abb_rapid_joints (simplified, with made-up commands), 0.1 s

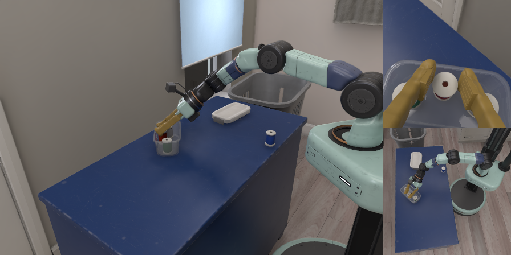R joints 56 69 58 -109 -35 -91, 447 -361 66, 75 -15 -64, -29 -95 -13, 29. Torso joints 497. Camera 579 486 502, -23 -86 -46, -96 27 -3
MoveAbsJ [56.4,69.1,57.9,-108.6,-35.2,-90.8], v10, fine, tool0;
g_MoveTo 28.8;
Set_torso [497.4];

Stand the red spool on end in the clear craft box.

MoveAbsJ [56.3,70.7,57.1,-107.7,-34.9,-91.9], v80, fine, tool0;
g_MoveTo 27.0;
